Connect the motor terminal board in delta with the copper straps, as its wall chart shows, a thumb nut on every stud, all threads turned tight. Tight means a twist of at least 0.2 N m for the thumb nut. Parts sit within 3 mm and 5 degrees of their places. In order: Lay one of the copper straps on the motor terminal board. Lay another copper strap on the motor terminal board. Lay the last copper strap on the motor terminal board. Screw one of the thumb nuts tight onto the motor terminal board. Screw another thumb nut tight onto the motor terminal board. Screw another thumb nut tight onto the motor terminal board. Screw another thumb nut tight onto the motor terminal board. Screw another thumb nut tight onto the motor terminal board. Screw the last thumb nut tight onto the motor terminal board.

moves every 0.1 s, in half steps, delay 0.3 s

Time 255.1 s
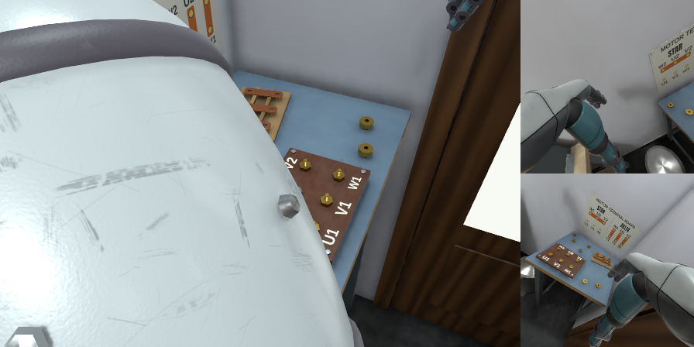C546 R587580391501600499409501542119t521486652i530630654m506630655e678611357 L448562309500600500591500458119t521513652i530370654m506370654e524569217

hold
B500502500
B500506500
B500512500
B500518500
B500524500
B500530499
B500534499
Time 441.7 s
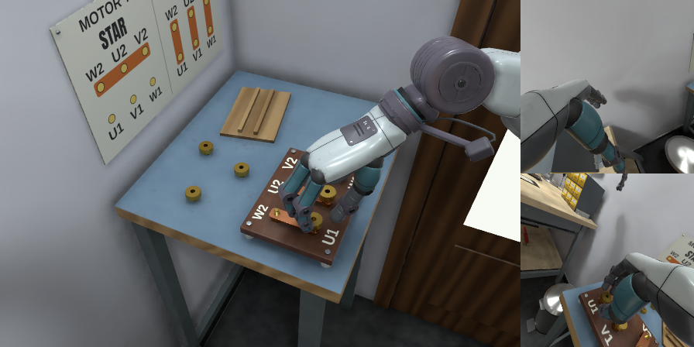C546 R519629352479598495405479475030t522533653i534584654m509584654e664589347 L429562269500600500591500458119t521513652i530370654m506370654e505569177

R504498457
R506498449
R510500459t505504500
R517500485t506507500e519504493
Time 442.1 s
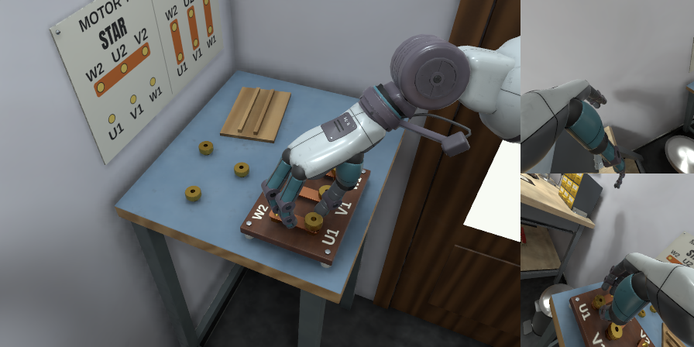C546 R515629349480598495405479475034t517529653i534584654m509584654e661591346 L429562269500600500591500457119t521513652i530370654m506370654e505569177

R517502514502496494500t503506500e506492509
R504504527504488483500t500501500
R494506525507482474500
R492508512509478470500
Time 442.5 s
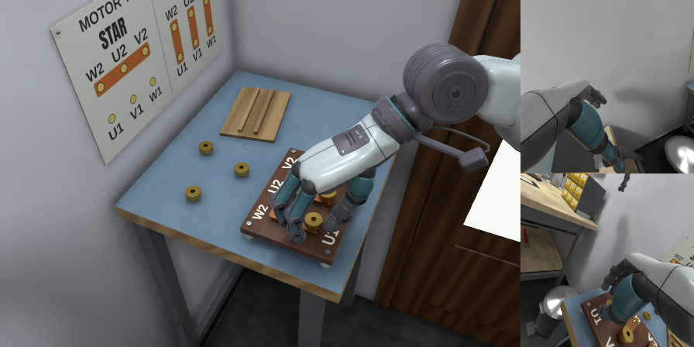C546 R518629345481598495405481474030t523533653i534584654m509584654e663591345 L429562269500600500591500458119t521513652i530370654m506370654e505569177

R499508502510460478500t499504500i500497500m500497500
R500502500505434489500t500507500i500494500m500493500
R501498503502434497500t500510500i500491500m500490500
R499498502500462500500t500505500i500490500m500501500
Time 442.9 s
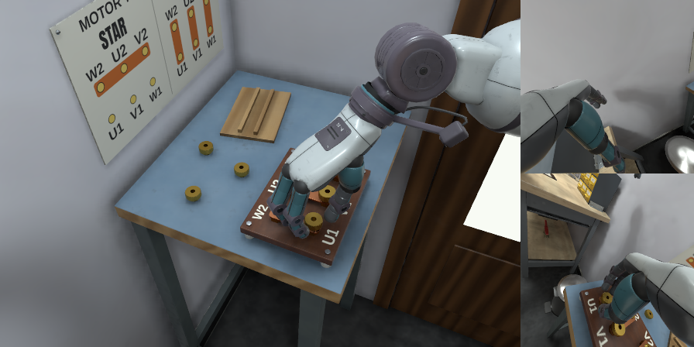C546 R518631348499600499410498457029t522534653i534583654m509583654e652586352 L429562269500600500591500457119t521513652i530370654m506370654e505569177

Rt500500499i499500500m500498499
Rt501513496i498496498m500493497
Rt502525491i498491496m499486494
Ri498490496
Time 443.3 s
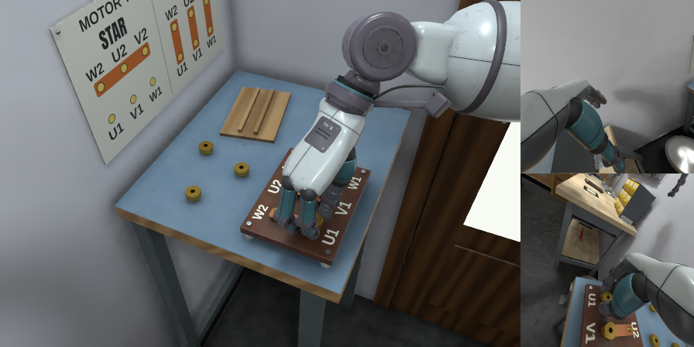C546 R518631348500600500427500432019t522539654i534576655m509580655e645582355 L429562269500600500591500457119t521513652i530370654m506370654e505569177

Ri498490497m500486495
Rt502524492i498490497m500486495
Rt502527490i498488496m500484494
Rt502522493i498490497m499486495
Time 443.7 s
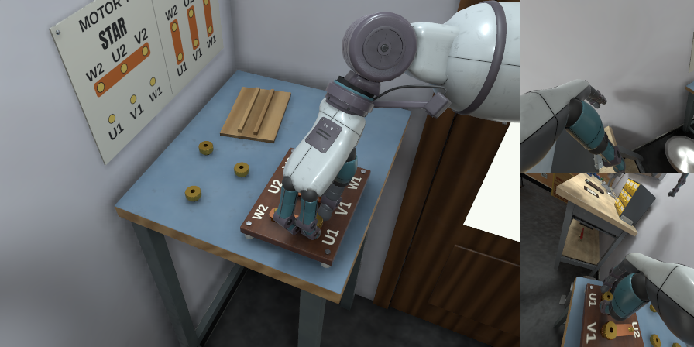C546 R518631348500600500427500432016t522541653i533576654m509579655e645582355 L429562269500600500591500457119t521513652i530370654m506370654e505569177

Rt502522492
hold
Rt502524491i498490496m500486494
Rt502528489i498488495m500485493
Rt503531488i498487495m500483492
R500498500500504500500t503532487i498486495m499482492
R497496501500526500500t502526490i498489496m499485493
R497498501498552499500t501522492i498491497m499487494
R497498501500568500500t501526491i498490497m499486494e542522479
R497498501500570500500t502529489i497488496m499484494
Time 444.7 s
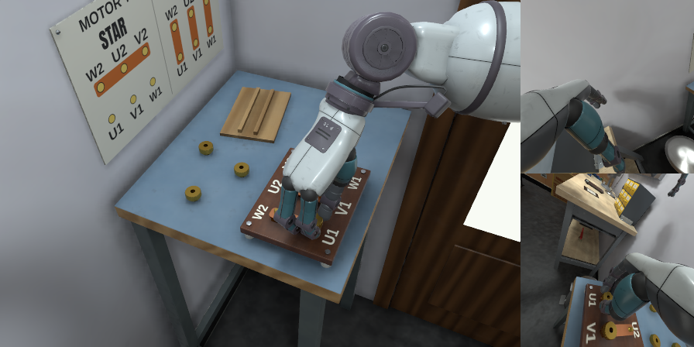C546 R518631348500600500425500434015t522541653i534575654m509578655e646583354 L429562269500600500591500457119t521513652i530370654m506370654e505569177

R497498501502570501500m500485494
R497498501502570501500m500484493
R497498501502570501500t505533487i498487495m499482492e513548446
R497498501502570501500
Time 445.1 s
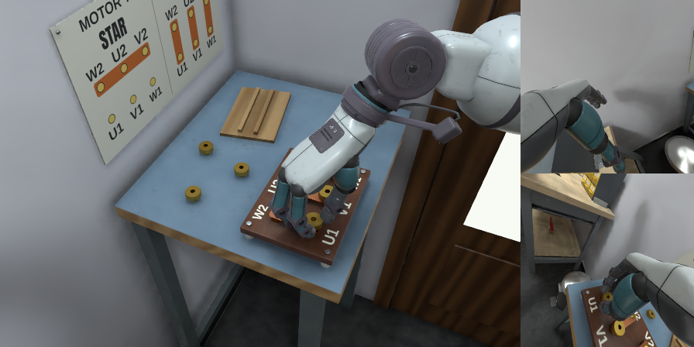C546 R518631348501600499402501479015t520541653i534575654m509578655e654588350 L429562269500600500591500457119t521513652i530370654m506370654e505569177

R497498501502572501500t508533487
R496498500502568501500t510533487
R497498501503554499500
R496498502503536499500t513533487
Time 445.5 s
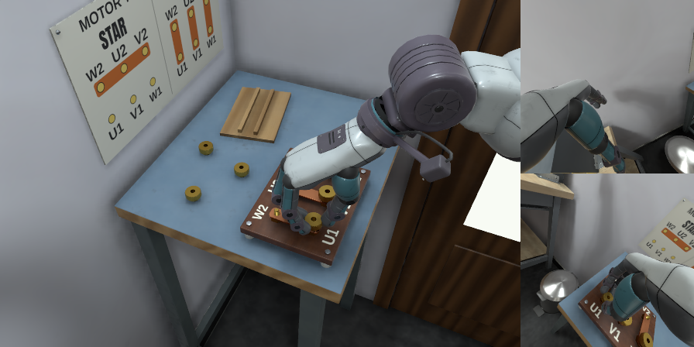C546 R518631348500600499402501521014t516541653i535574654m508577655e655598338 L429562269500600500591500457119t521513652i530370654m506370654e505569177

R498498503503526499500
R498498503501524498500
R499500502500494500500t513534486
R501500503500484500500
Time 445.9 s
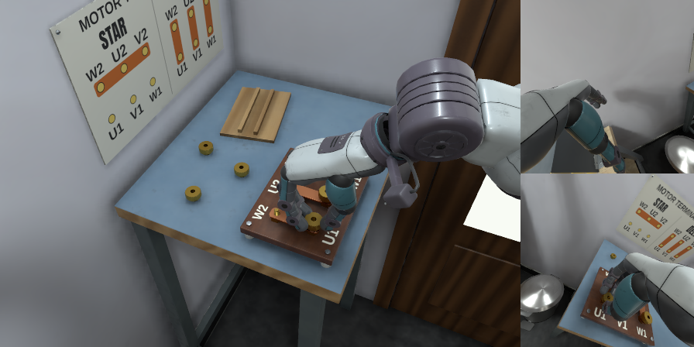C546 R517631347499600499415500552014t516541653i534572653m508578655e651604329 L429562269500600500591500457119t521513652i530370654m506370654e505569177

hold
hold
R499500502t512533486m500481491
R498500503501496498500
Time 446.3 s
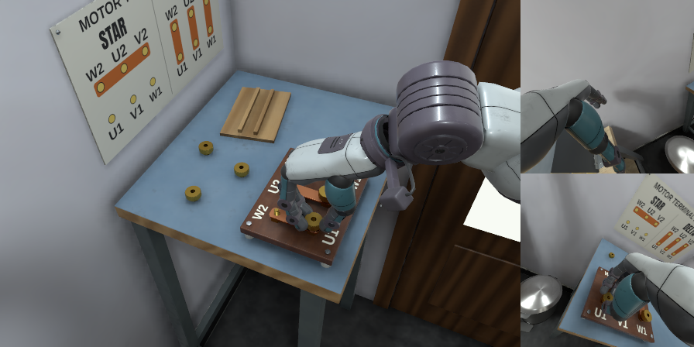C546 R517631347499600499414500551014t518541653i535572653m508578655e652603330 L429562269500600500591500457119t521513652i530370654m506370654e505569177

R497500505501488498500
R497500505503482499500t506519494i498494498m499489496
R497500505503482499500t499502500i500499500m499499500
R498500503501486498500t498500500i500501500m500501500
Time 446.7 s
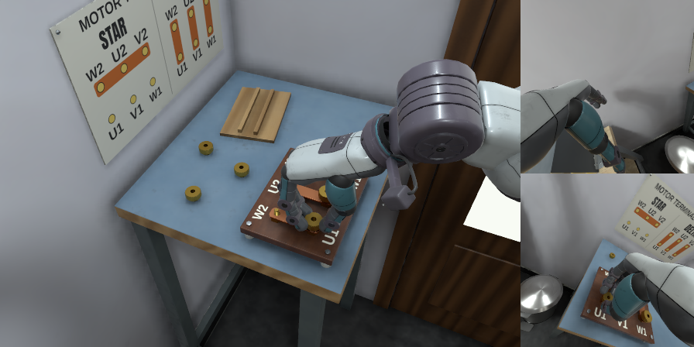C546 R517631347500600499413500549014t520540653i535572653m509578655e652602332 L429562269500600500591500457119t521513652i530370654m506370654e505569177

R498500503500490500500m500502500
R497492505500494500500t499502499i500501500m500502500
R495474508500496500500t499502499i500501500m500502500
R479460525500492500500t499499499i500505500m500505500
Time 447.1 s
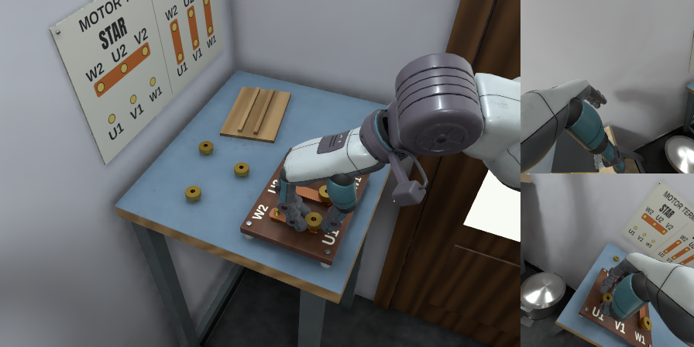C546 R517631347500600500408500539018t520537654i535574653m508578655e653600335 L429562269500600500591500457119t521513652i530370654m506370654e505569177

R457460549500482500500t500494499i500510501m500508500
R439474570499474497500t502493500i499509501m501506500
R430486583498472499500i499506501m501502500
R426494586500472500500
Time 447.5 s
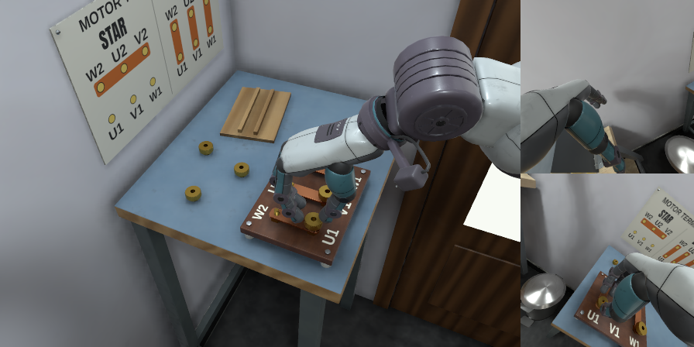C546 R514625351500600500406500534023t519536653i535577653m508582655e649596340 L429562269500600500591500457119t521513652i530370654m506370654e505569177

R426500586499472502500
R426498586499470502500
R426498586499470502500t501500500
R426498586502470501500
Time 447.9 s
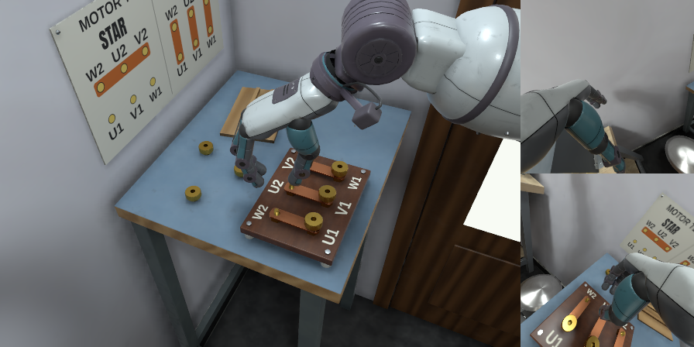C546 R500623367501600500401501515035t521530653i534585655m509586655e633588348 L429562269500600500591500457119t521513652i530370654m506370654e505569177

R426500586502472501500
R429506581502474501500
R439516570502476501500
R448524559502478501500
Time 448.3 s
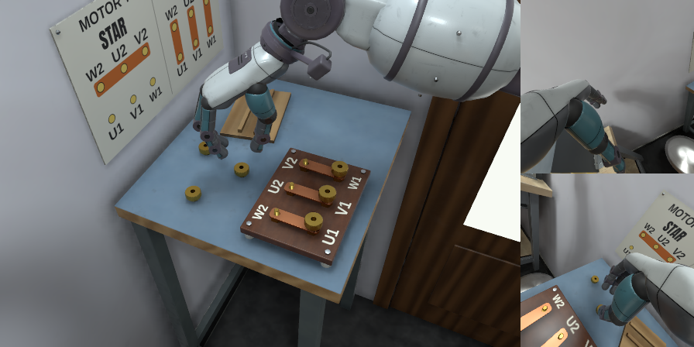C546 R485623384501600499400501494035t521530653i534585655m509586655e613576352 L429562269500600500591500458119t521513652i530370654m506370654e505569177

R464532541502484501500
R478536524502490501500
R492530509502494501500
R498512503
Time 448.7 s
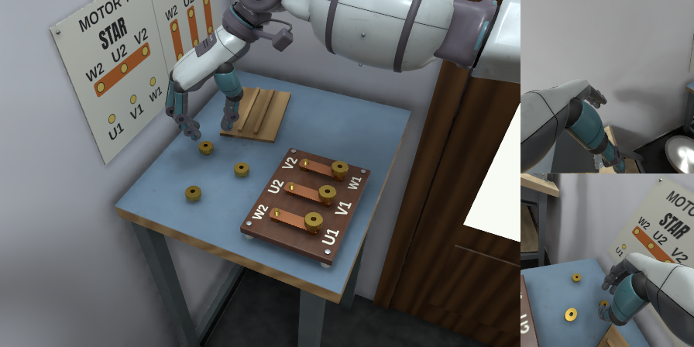C546 R473626398501600499402500478035t521530653i534585655m509586655e591563350 L429562269500600500591500458119t521513652i530370654m506370654e505569177

R501500503
R502500501503500499500
hold
hold
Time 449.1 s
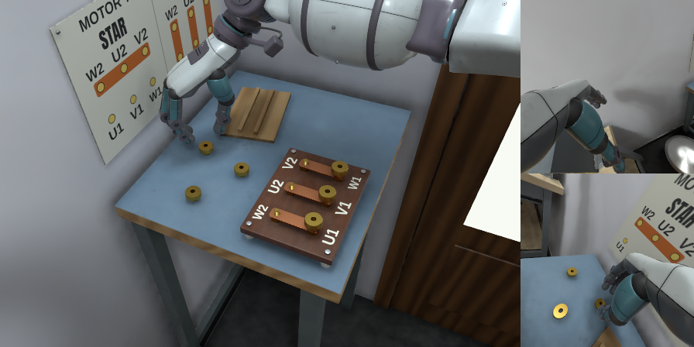C546 R471631400500600499403500474035t521530653i534585655m509586655e587561349 L429562269500600500591500457119t521513652i530370654m506370654e505569177

hold
hold
R500502500
hold
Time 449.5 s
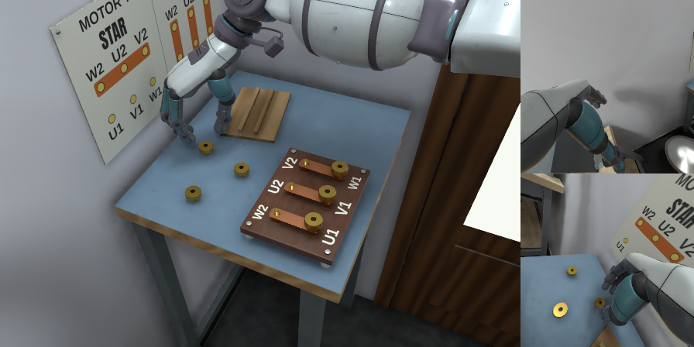C546 R471631400500600500403500474035t521530653i534585655m509586655e587561349 L429562269500600500591500457119t521513652i530370654m506370654e505569177

hold
hold
hold
hold
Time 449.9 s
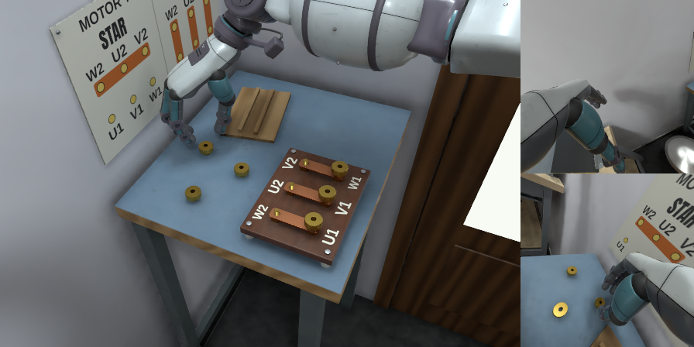C546 R471631400500600500403500474035t521530653i534585655m509586655e587561349 L429562269500600500591500457119t521513652i530370654m506370654e505569177

hold
R500510500
R500522500
R500534500
R499534502
R500528500
R500520500t500501500i500498500m500498500
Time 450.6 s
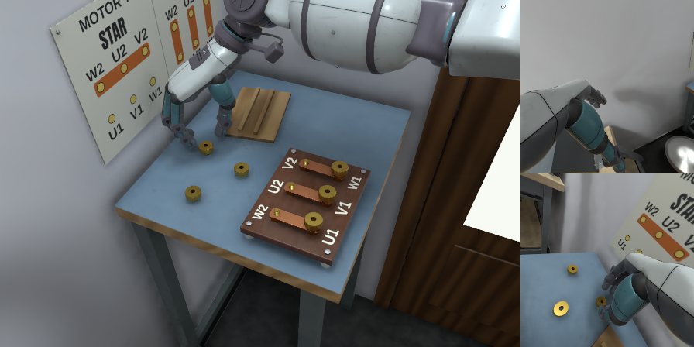C546 R471635400500600500403500474035t521530653i534585655m509586655e585561348 L429562269500600500591500457119t521513652i530370654m506370654e505569177

R500514500t500504500i500495500m500494500
R500508500t500508500i500492500m500491500
Rt500510500i500495500m500494500
Rt500509501i500495500m500494500
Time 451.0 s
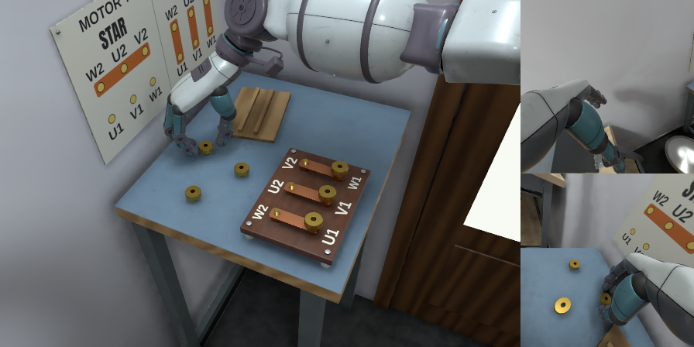C546 R471639400500600500403500474031t522531653i534583655m509584655e583560346 L429562269500600500591500457119t521513652i530370654m506370654e505569177

R500502500t500499500i500499500m500499499 L500500500
Rt500503498i499497499m500496498
Rt501509496i499495498m499494497
Rt501513496i499494498m499493497
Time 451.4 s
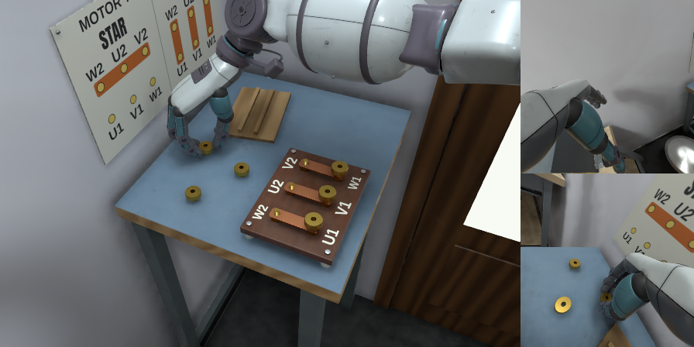C546 R471640400500600500403500474020t521537654i534578655m509578655e583560346 L429562269500600500591500457119t521513652i530370654m506370654e505569177

hold
R500488500i499494499
R500470500
R506442499500496500500
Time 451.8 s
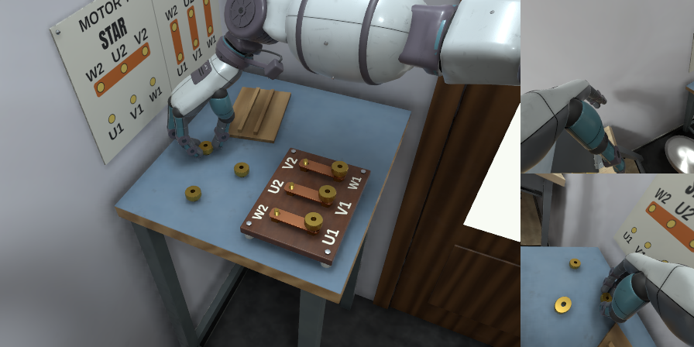C546 R471640400500600500403500474018t522538652i534576654m508576654e583560346 L429562269500600500591500457119t521513652i530370654m506370654e505569177

R515420495500490500500m500494498
R535420487500484500500
R565446473498478499500
R590476463497472501500
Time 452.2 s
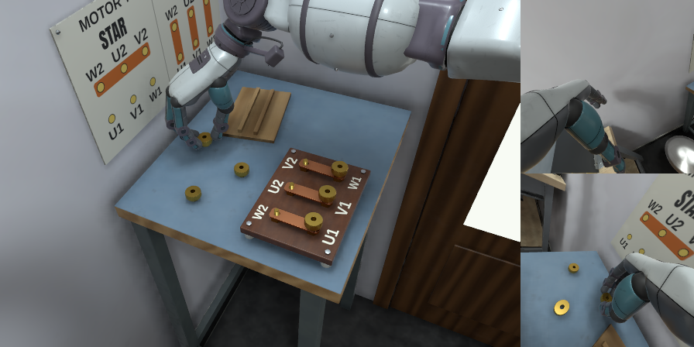C546 R472630399500600501404501472017t521538652i534576655m508576654e588562349 L429562269500600500591500457119t521513652i530370654m506370654e505569177

R602492459497470501500
R602496459498470499500
R602500459497470498500e597524519
R600504459497470498500
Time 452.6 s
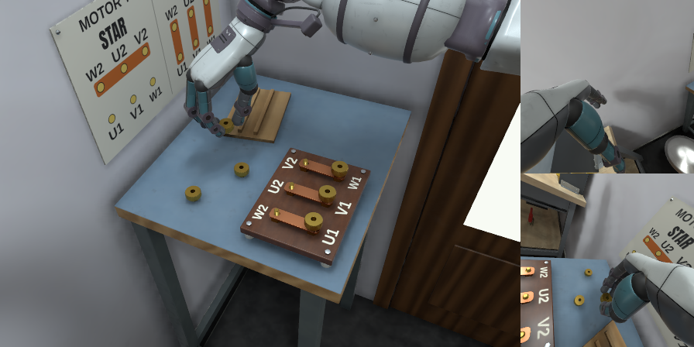C546 R488622393500600501410500455017t521538652i534576655m508576654e607571354 L429562269500600500590500457119t521513652i530370654m506370654e505569177

R599506461497472498500
R581512466497476498500
R557520477497482498500
R532520487
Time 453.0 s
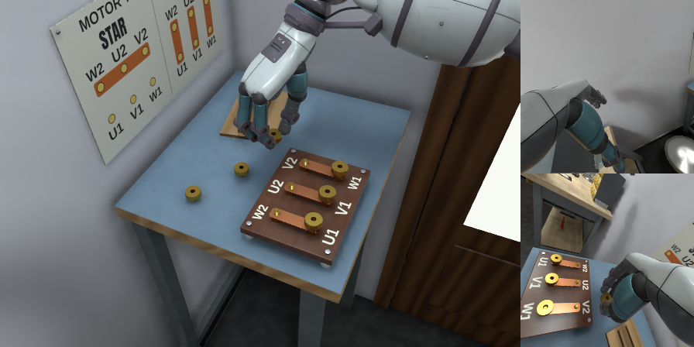C546 R508623385500600502421501438017t521538652i534576655m508576654e627575357 L429562269500600500591500457119t521513652i530370654m506370654e505569177

hold
Rt500510498i499495498m500495499
hold
Rt500508499i499497499m500496499
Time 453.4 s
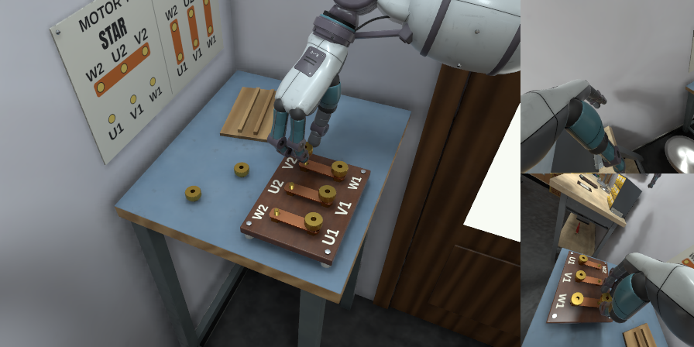C546 R516626381500600501426501432017t521538652i534576655m508576654e634577358 L429562269500600500591500457119t521513652i530370654m506370654e505569177

Rt501508498
hold
hold
hold
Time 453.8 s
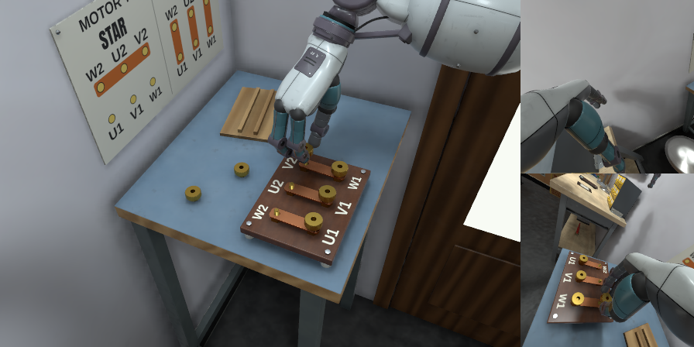C546 R516626382500600500426500432018t521538653i533576654m509577655e633577358 L429562269500600500591500457119t521513652i530370654m506370654e505569177

R501508498
R504516498
R504522498
R503518499500502500500
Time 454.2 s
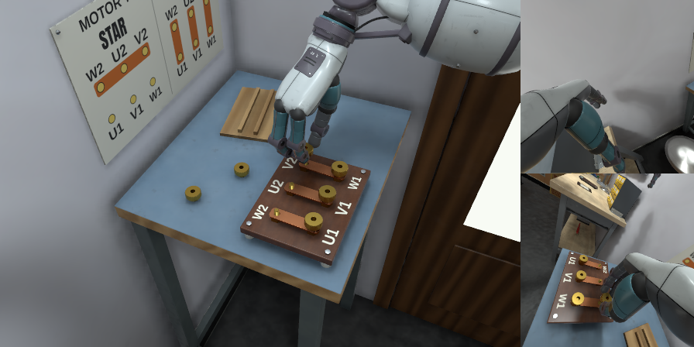C546 R516626381500600500426500432018t521538653i533576655m509577655e633577357 L429562269500600500591500457119t521513652i530370654m506370654e505569177

R500510500500518500500
R500504500500534500500t501509498i499496499m500495498
R501502498499528502500t502511497i499495498
Rt502512497m500494498
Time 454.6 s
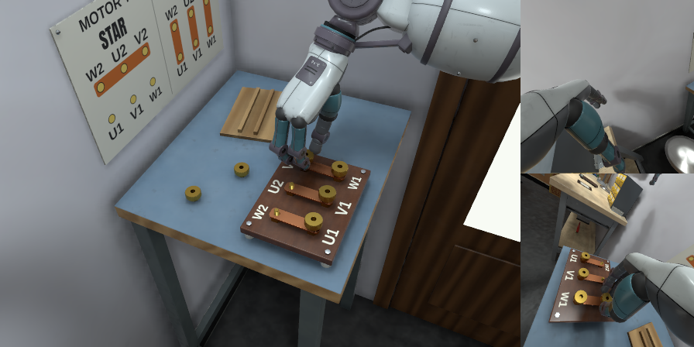C546 R517629381501600500423500436018t521537653i533576654m509576655e635579356 L429562269500600500591500457119t521513652i530370654m506370654e505569177

R500502500500502500500
Rt503512497
hold
R501502498500510500500
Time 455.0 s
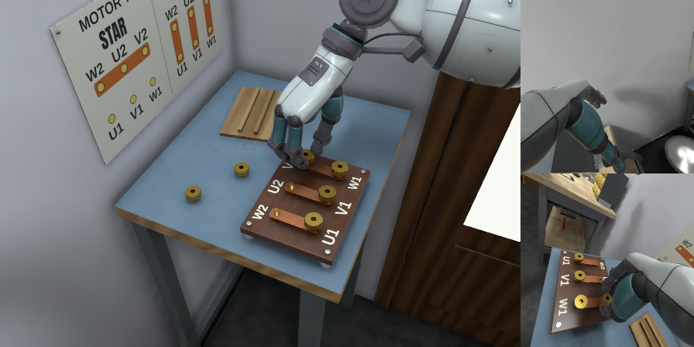C546 R517629381500600499416500446018t520538653i533575654m509576655e638580356 L429562269500600500591500457119t521513652i530370654m506370654e505569177

R500502500500526500500
R501502498500538500500t501506499i500498500m500497499
R501502498500544500500t499500500i500500501m500500501
R500500500498536506500t500499500i500501500m500501500
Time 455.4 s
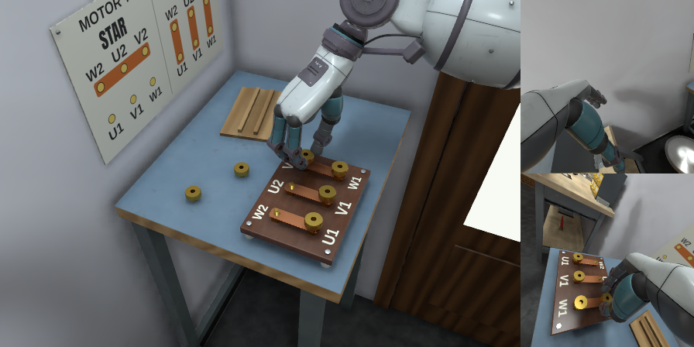C546 R517629381500600500412500452018t521538653i533575654m509576655e640581355 L429562269500600500591500457119t521513652i530370654m506370654e505569177

R498498499498520515500
R494496498494506525500t501499500i500501499m500501499
R492494497492500531500i500502500
R491496487493500526500t501498499i500505500m500505500
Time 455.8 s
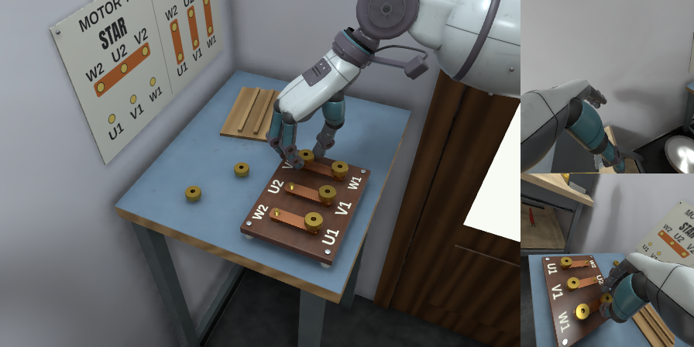C546 R516629381496600499403496474021t520536653i533576654m509578655e647584353 L429562269500600500591500457119t521513652i530370654m506370654e505569177

R490500467m500504500
R478502460500500504500
R459502464t502506499
R447500490t501507499
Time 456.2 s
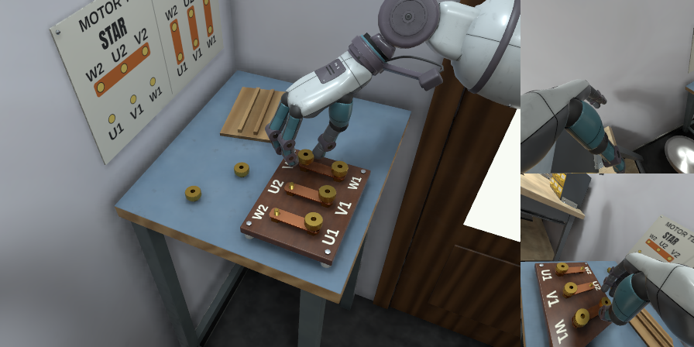C546 R515628379481598494405480475034t519527653i533580654m509581655e652589348 L429562269500600500590500457119t521513652i530370654m506370654e505569177

R450500518t500506499
R471502538t500502500m500501500
R496502543i500501500m500502500
R521498537t499499501
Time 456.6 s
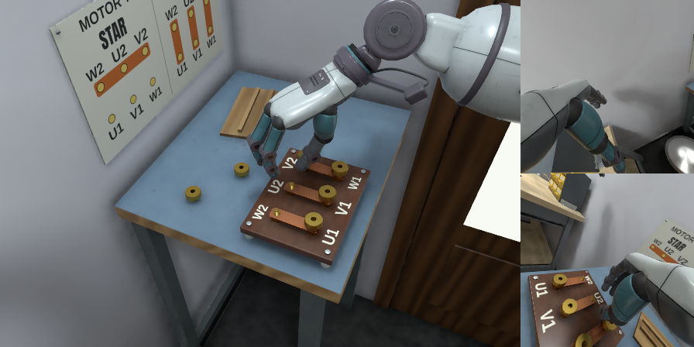C546 R506628375480598495405480475028t522533652i533581654m509582655e644590347 L429562269500600500591500458119t521513652i530370654m506370654e505569177

R539500528t498496501
R548502510t498492501
R546504487t500489502
R536504466t504486503
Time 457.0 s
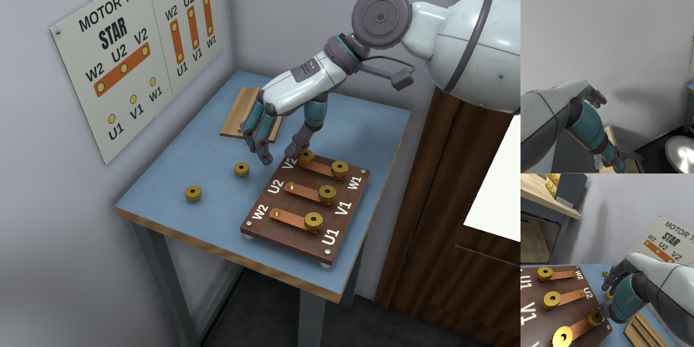C546 R507628383480598495405479475022t520541651i533582654m509584655e643588349 L429562269500600500591500458119t521513652i530370654m506370654e505569177

R516506449t509487503
R488508448t512493502
R460504463t509500501
R449500491t502504500
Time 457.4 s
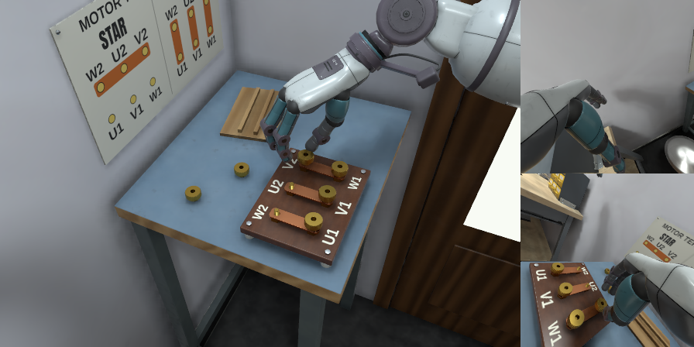C546 R515628379480598495405480475037t516525653i533582654m509584655e652589349 L429562269500600500590500457119t521513652i530370654m506370654e505569177

R454504516t499506499
R474502538t497506499
R496500547t494505499
R521500542
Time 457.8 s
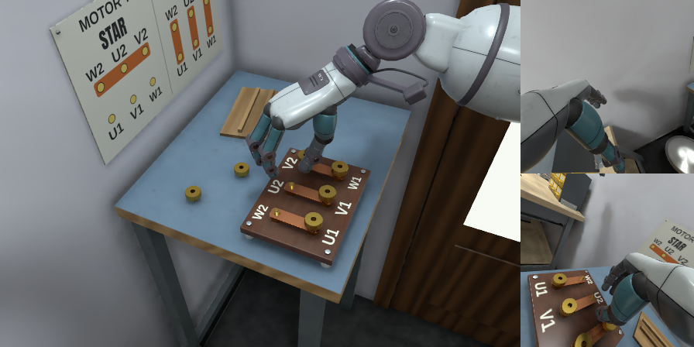C546 R506629375481598494405480475034t526529654i533582654m509584655e644590347 L429562269500600500591500458119t521513652i530370654m506370654e505569177

R541502529t494498500
R548502510t496495501
R548502488t499491502
R535502468t503488503
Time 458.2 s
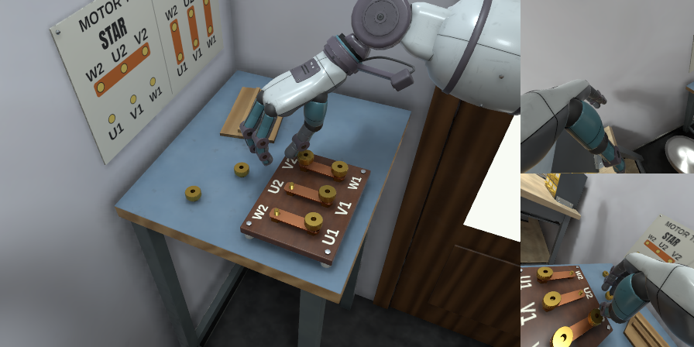C546 R507628383480598495405479475022t519540651i533582654m509584655e644587349 L429562269500600500591500457119t521513652i530370654m506370654e505569177

R517504451t508489503
R488508448t512493502
R461508461t513501501
R447502490t507504500
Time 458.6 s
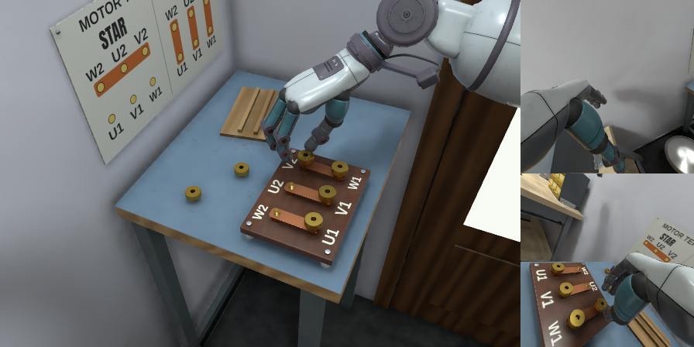C546 R515628379480598495405480475036t512527653i533582654m509584655e652588349 L429562269500600500590500457119t521513652i530370654m506370654e505569177

R453504518t503505499
R475504536t499505499
R498500544t496504499
R520500539t493501500
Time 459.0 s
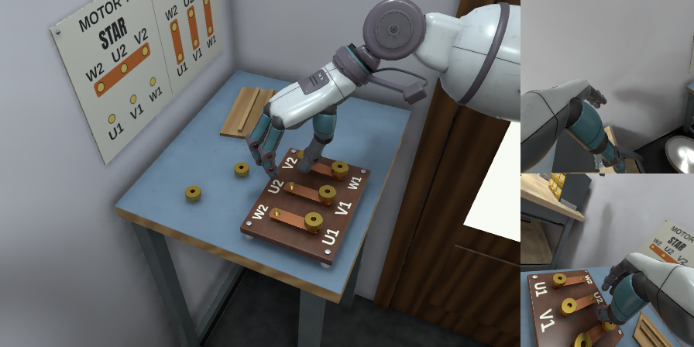C546 R506629375480598495405480475034t527529654i533582654m509584655e644589348 L429562269500600500591500458119t521513652i530370654m506370654e505569177

R540502530t492497500
R549504512t494493501
R549502491t497489502
R536502466t502486503
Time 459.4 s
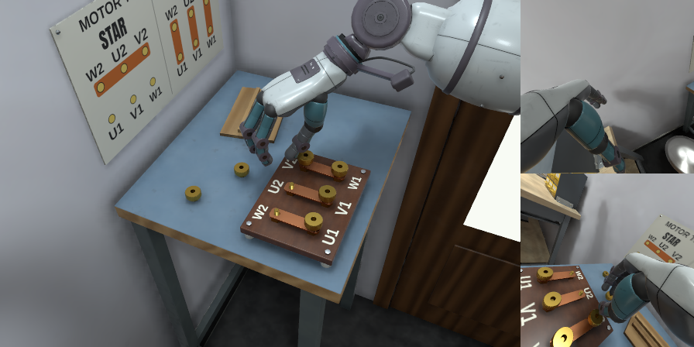C546 R507628383480598495405479475021t521541651i533582654m509584655e643587349 L429562269500600500591500458119t521513652i530370654m506370654e505569177

R518504450t507486503
R490510449t510490503
R464516460t512496502
R448510488t508503501
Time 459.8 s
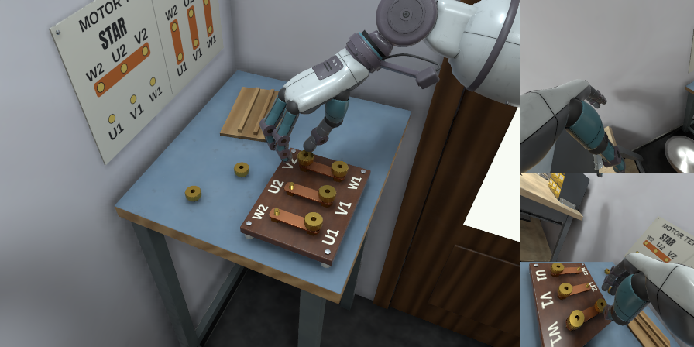C546 R515627378480598496405480475036t514526653i533582654m509584655e652588349 L430562269500600500590500457119t521513652i530370654m506370654e505569177

R450502518t504504500
R472500537t500505499
R498500544t496505499
R522502540t494502499
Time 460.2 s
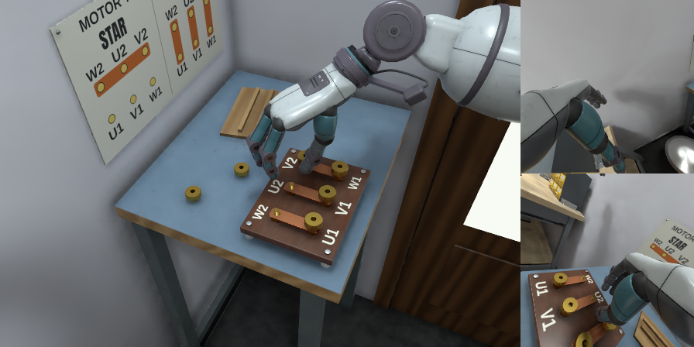C546 R506629375481598495405480475036t528527654i533582654m509584655e644589348 L429562269500600500591500458119t521513652i530370654m506370654e505569177

R542502531t493498500
R549504512t493494501
R550502489t496489502
R538502467t500485503
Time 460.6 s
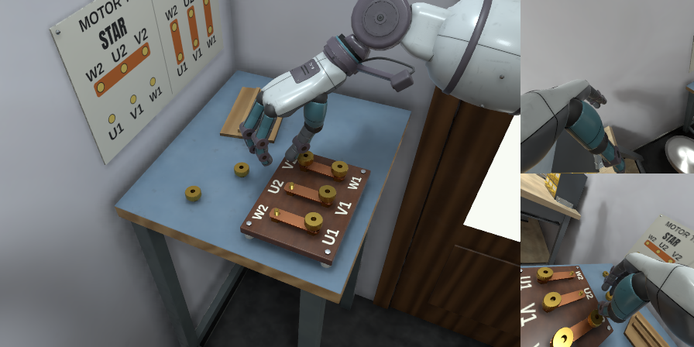C546 R507628383480598494405479475021t523541651i533582654m509584655e643587350 L429562269500600500591500458119t521513652i530370654m506370654e505569177

R520506451t506483504e530518483
R492512450t510486504
R464518460t512490503
R450522485t513495502
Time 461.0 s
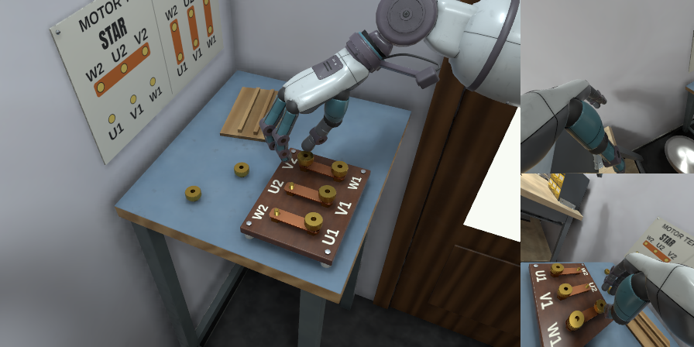C546 R514627379480598496405479475029t512533652i533582654m509584655e652588349 L429562269500600500590500457119t521513652i530370654m506370654e505569177

R451526509t516504501
R466528528t516515500
R485530535t512524499
R506530532t505531498
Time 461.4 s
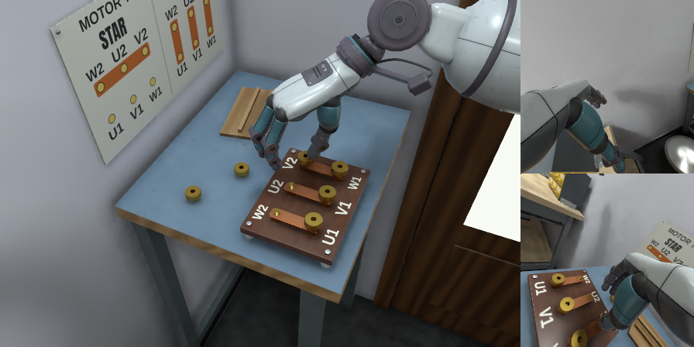C546 R508625377482598497405482475054t518509654i533582654m509584655e644588349 L430562269500600500590500457119t521513652i530370654m506370654e505569177

R527528524t498534497
R535526508t494534496
R534520488t492529495
R522516481t491522495
